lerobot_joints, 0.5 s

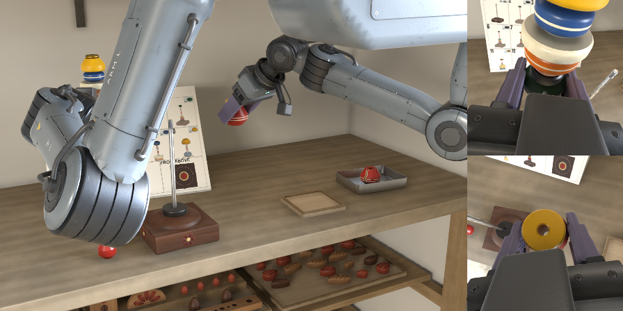R joints 7 4 -26 108 -7 -68 13, 545 -31 267, 65 27 -71, 39 -92 0, 55. L joints -12 25 8 112 -31 -13 29, 540 273 302, 88 -39 -26, -41 -91 0, 48. Torso joints 577. Base. Camera -583 509 566, 86 -41 -30, -43 -90 -2
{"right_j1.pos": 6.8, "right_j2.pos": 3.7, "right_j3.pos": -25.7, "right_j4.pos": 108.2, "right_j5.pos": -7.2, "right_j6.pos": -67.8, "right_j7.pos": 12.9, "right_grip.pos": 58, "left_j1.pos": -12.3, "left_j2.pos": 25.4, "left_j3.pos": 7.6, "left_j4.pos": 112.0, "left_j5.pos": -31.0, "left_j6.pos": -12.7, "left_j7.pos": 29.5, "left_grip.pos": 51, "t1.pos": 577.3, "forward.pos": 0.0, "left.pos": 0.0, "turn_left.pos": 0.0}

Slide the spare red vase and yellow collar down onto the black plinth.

{"right_j1.pos": 12.4, "right_j2.pos": -2.9, "right_j3.pos": -29.7, "right_j4.pos": 105.6, "right_j5.pos": -9.8, "right_j6.pos": -72.3, "right_j7.pos": 11.6, "right_grip.pos": 48, "left_j1.pos": -12.2, "left_j2.pos": 25.4, "left_j3.pos": 7.6, "left_j4.pos": 112.0, "left_j5.pos": -31.1, "left_j6.pos": -12.7, "left_j7.pos": 29.5, "left_grip.pos": 40, "t1.pos": 577.4, "forward.pos": 0.1, "left.pos": -0.2, "turn_left.pos": 0.0}
